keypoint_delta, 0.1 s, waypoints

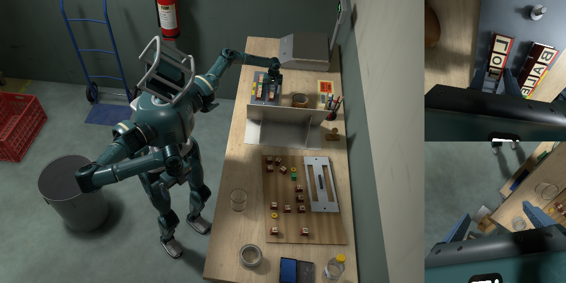R -168 1214 794, 0 100 0, 72 0 69, 110. L 326 1516 1685, 3 100 1, -99 3 17, 36. Base. Camera 1560, -2 76 65, 100 3 0

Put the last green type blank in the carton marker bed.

L500471499 B500500500
